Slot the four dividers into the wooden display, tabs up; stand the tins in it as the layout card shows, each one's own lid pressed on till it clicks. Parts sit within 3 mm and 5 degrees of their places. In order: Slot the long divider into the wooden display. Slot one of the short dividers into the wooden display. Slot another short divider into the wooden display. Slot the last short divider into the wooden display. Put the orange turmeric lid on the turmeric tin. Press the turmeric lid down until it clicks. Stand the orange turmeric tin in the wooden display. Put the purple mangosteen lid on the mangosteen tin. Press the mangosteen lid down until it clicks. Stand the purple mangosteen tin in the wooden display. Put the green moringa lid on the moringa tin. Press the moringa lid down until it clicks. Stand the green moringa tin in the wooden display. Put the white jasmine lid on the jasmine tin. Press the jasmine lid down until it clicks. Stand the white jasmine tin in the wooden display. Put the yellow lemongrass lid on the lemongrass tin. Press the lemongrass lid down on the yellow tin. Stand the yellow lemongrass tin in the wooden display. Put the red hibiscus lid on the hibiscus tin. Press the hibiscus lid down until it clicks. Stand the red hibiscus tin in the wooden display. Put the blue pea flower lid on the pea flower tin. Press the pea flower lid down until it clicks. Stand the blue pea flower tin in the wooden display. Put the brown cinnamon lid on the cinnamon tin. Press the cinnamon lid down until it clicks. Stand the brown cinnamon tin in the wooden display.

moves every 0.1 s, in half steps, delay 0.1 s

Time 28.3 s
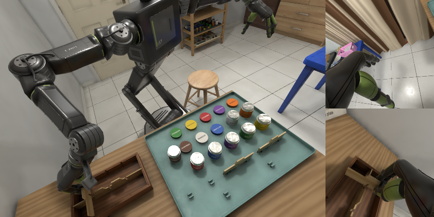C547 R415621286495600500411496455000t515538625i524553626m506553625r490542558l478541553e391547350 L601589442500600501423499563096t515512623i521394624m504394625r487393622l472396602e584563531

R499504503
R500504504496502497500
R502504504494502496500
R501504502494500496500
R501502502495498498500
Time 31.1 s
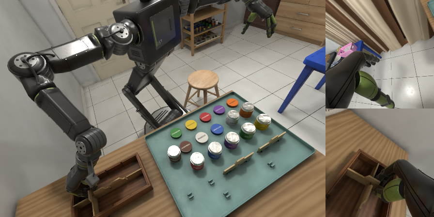C547 R415631286503600492410499456004t514536624i524555626m507555625r490543556l478542551e391546351 L601589442500600501423499563096t515512623i521394624m504394625r487393622l472396602e584563531

Rt500495500i500508500m500507500r500499503l501498505
Ri500504500r500498507l500500504
R501494502l500500503
R500468500r500500503
R503438501r500500502l500500502
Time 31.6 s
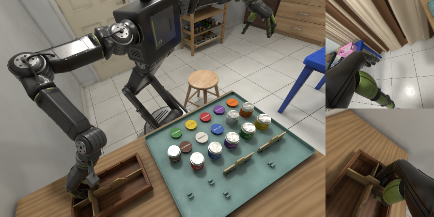C547 R415630286503600492410499456018t514530624i524563626m507563625r490540563l478540556e391546351 L601589442500600501423499563096t515512623i521394624m504394625r487393622l472396602e584563531

R512416503r500500502
R527412505500496500500l501500502
R547444506500484500500r500500502l501500501
R568480507501472502500
R587500509501464502500l500499501
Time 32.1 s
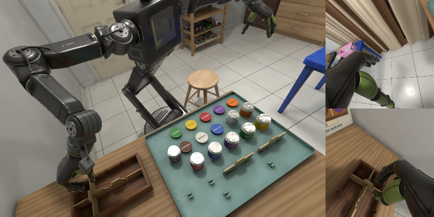C547 R425613287504600492416499446018t514530624i524563626m507563625r490541566l479540558e389543353 L601589442500600501423499563096t515512623i521394624m504394625r487393622l472396602e584563531

R596504511501462502500
R601506511501462502500
R601504511501464502500
R599504512501464502500
R602504513501462502500
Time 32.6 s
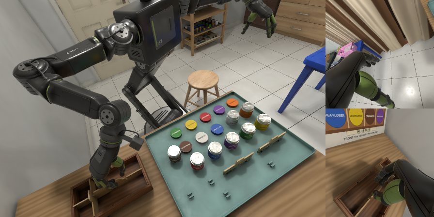C547 R451614290504600495439498421018t514530624i524563626m507563625r490540566l478539559e396552345 L601589442500600501423499563096t515512623i521394624m504394625r487393622l472396602e584563531

R601504511501462502500
R598502510500464500500
R599502512500464500500
R599502512501464502500
R599504512501464502500e560534473
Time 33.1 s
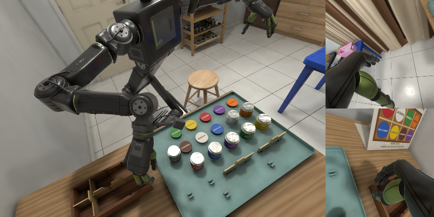C547 R475615293503600496466498406018t514530624i524563626m507563625r490540566l478539559e406562339 L601589442499600501423499563096t515512623i521394624m504394625r487393622l472396602e584563531

R601504511500462500500
R601502511500462500500
R600504514501464502500
R599504512501464502500
R597504513500464500500
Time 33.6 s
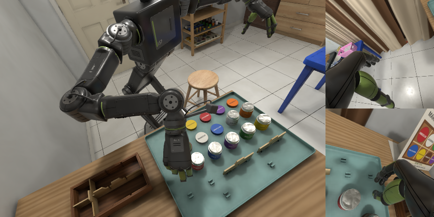C547 R505617296502600499503499400018t514530624i524563626m507563625r490540566l478539559e427573332 L601589442499600501423499563096t515512623i521394624m504394625r487393622l472396602e584564531

R599502512500462500500
R598502510500462500500
R596504511500464500500
R593504513500466500500
R576500510500472500500
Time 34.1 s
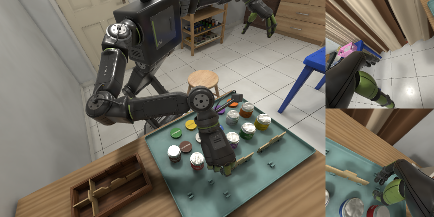C547 R532619299500600500536500407018t514530624i524563626m507563625r490540566l478539559e445577331 L601589442499600501423499563096t515512623i521394624m504394625r487393622l472396602e584563531

R557500508500480500500
R529498504500488500500
hold
R498498501499500498500
hold
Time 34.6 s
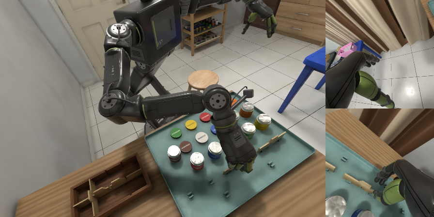C547 R540619300500600500545500411018t514530624i524563626m507563625r490540566l478539559e451577331 L601589442499600501423499563096t515512623i521394624m504394625r487393622l472396602e584563531

hold
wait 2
R496498500
hold
R496498500
hold
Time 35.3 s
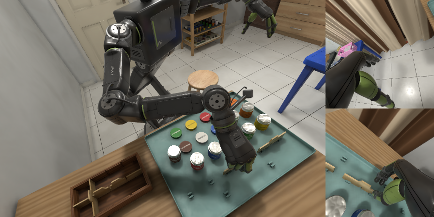C547 R539619300500600500545500411018t514530624i524563626m507563625r490540566l478539559e451577331 L601589442499600501423499563096t515512623i521394624m504394625r487393622l472396602e584563531

hold
hold
R498518501
R498538501
R499548503
R498542501
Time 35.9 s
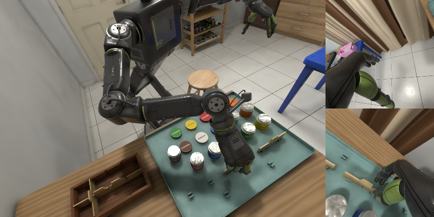C547 R539624300500600500545500411018t514530624i524563626m507563625r490540566l478539559e451580332 L601589442499600501423499563096t515512623i521394624m504394625r487393622l472396602e584563531

R498536501
R498524501
R498512501
R498502501
hold
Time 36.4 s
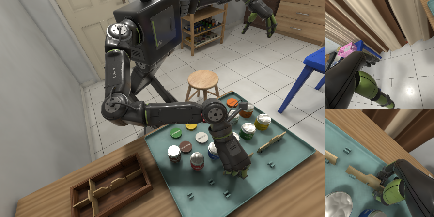C547 R539632300500600500545500411018t514530624i524563626m507563625r490540566l478539559e451582333 L601589442499600501423499563096t515512623i521394624m504394625r487393622l472396602e584563531

hold
Rt501505500i500494500m499496501
hold
Rt500505500i500493499m500495500
Rt500505500i500493500m500494500
Rt500504500i500494500m500494500
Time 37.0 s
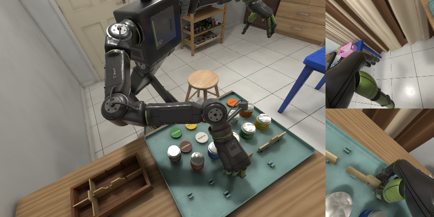C547 R539632300500600500545500411007t515535624i524556625m506558626r490540566l478539559e451582333 L601589442499600501423499563096t515512623i521394624m504394625r487393622l472396602e584563531

Rt500505500i500496500m500494500
R498486501t500501499i499496498m500499499
R498466501t500506498i499494498m500498498r500500498l501500499
R498438501t501507497m500497498r500500497l501501497
R498414501t501508498
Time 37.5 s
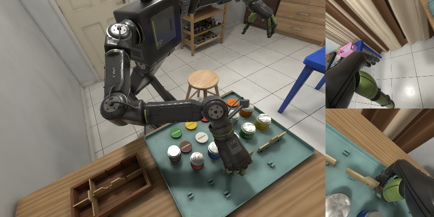C547 R539627300500600500545500411001t515537624i525553626m506554625r490540565l479539559e451581332 L601589442499600501423499563096t515512623i521394624m504394625r487393622l472396602e584563531

R487412500500504500500r500500497l501500497
R466432499500512500500r500500497l500500498
R441462498500524500500l500500498
R420486496498532501500r500500497l500501498
R410500497499536503500
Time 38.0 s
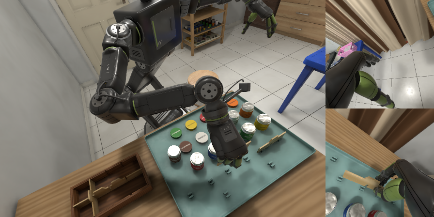C547 R528611299500600499531499405000t515538625i525552626m507554626r490540561l479540554e443573330 L601589442499600501423499563096t515512623i521394624m504394625r487393622l472396602e584563531

R407502496501538502500
R407502496500538500500r500501499
R407502496498538501500
R407502496499538503500
R405502497499538503500
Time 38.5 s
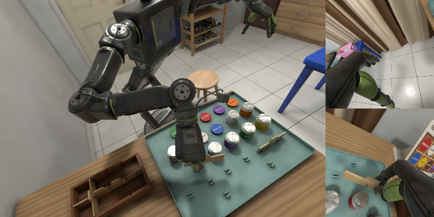C547 R503612298499600498496498400000t515538625i525552626m507554626r490541559l479541553e428571332 L601589442499600501423499563096t515512623i521394624m504394625r487393622l472396602e584563531

R405502497498538501500
R407502496500538500500
R407502496501538502500
R409500495499538503500
R407500496499538503500
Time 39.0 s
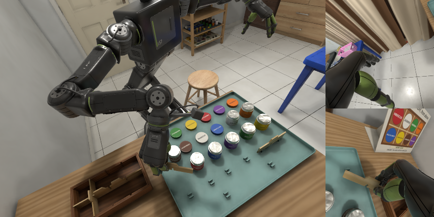C547 R478613296498600498461497408000t515538625i525552626m507554626r490541559l479541553e413565336 L601589442499600501423499563096t515512623i521394624m504394625r487393622l472396602e584564531

R408502498498538501500
R408502498498538501500
R407500496498538501500
R407500496501538502500
R407500496501538502500
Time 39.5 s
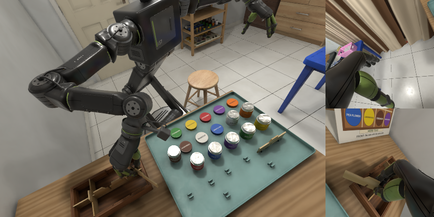C547 R456614295497600497434496425000t515538625i525552626m507554626r490541559l479541553e403559341 L601589442499600501423499563096t515512623i521394624m504394625r487393622l472396602e584564531

R410502497498538501500
R410502497498538501500t502507497r500501499l500500499
R419500497498534501500
R435498498498526501500
R460498500500516500500
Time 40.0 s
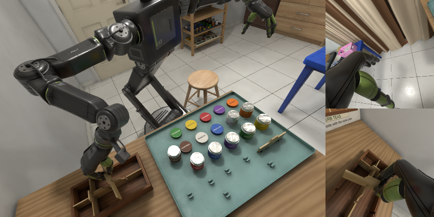C547 R431615293496600497412495452000t515538624i525552626m507554626r490542558l478541552e393550348 L601589442499600501423499563096t515512623i521394624m504394625r487393622l472396602e584564531

R483498502
R496498502501502502500
hold
hold
R500496500498506505500
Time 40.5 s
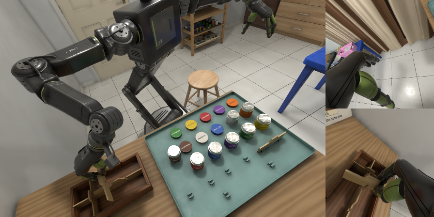C547 R429615293495600498411495455000t515538624i525552626m507554626r490542558l478541552e393549348 L601589442499600501423499563096t515512623i521394624m504394625r487393622l472396602e584564531

R501496502497512508500
R501500502497514508500
R501506502500512509500
R501518502
R504524503
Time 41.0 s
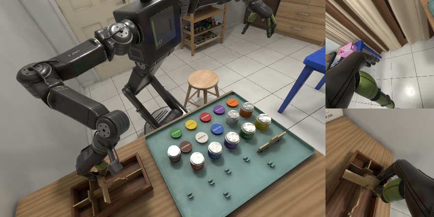C547 R429616293489599498408489464000t515538624i525552626m507554626r490542558l478541552e396552346 L601589442499600501423499563096t515512623i521394624m504394625r487393622l472396602e584564531

R502516504
R501504502
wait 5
R501496502
hold
hold
R501498502
